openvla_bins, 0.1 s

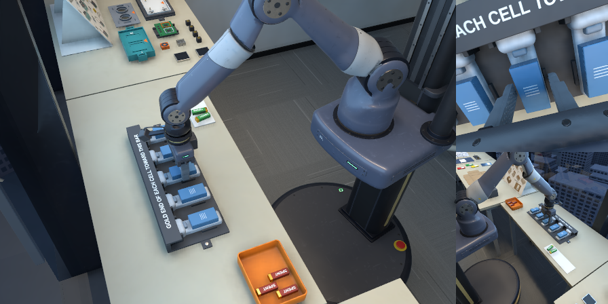R -125 46 1188, 0 69 72, -37 -67 64, 47. Base. Camera 933, 0 -69 -73

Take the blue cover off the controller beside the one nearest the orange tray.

128 126 126 128 128 128 109 128 128 128
